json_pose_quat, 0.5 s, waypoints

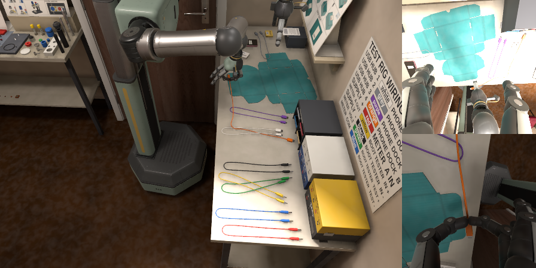R 405 7 909, -14 0 -99, -95 -28 14, 0, tips 0 -10 129, 23 87 141, 0 5 131, -23 87 141. L 603 68 1161, 0 0 -100, 0 -100 0, 126, tips 0 76 145, 23 -74 147, 0 -74 147, -23 -74 147. Base. Camera 510 -1106 1891, -14 60 -79, 98 20 -2
{"right": {"position": [0.405, 0.007, 0.909], "rotation": [0.043, 0.797, -0.599, -0.058], "gripper": 0.000, "thumb": [0.000, -0.010, 0.129], "index": [0.023, 0.087, 0.141], "middle": [0.000, 0.005, 0.131], "ring": [-0.023, 0.087, 0.141]}, "left": {"position": [0.603, 0.068, 1.161], "rotation": [0.001, -1.000, 0.001, 0.001], "gripper": 0.126, "thumb": [0.000, 0.076, 0.145], "index": [0.023, -0.074, 0.147], "middle": [0.000, -0.074, 0.147], "ring": [-0.023, -0.074, 0.147]}, "base": [0.000, 0.000, 0.000]}

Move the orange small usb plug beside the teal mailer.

{"right": {"position": [0.396, 0.016, 0.840], "rotation": [0.044, 0.798, -0.598, -0.058], "thumb": [0.000, -0.008, 0.128], "index": [0.023, 0.089, 0.139], "middle": [0.000, 0.003, 0.129], "ring": [-0.023, 0.089, 0.139]}, "left": {"position": [0.603, 0.067, 1.161], "rotation": [0.000, -1.000, 0.001, 0.001]}}
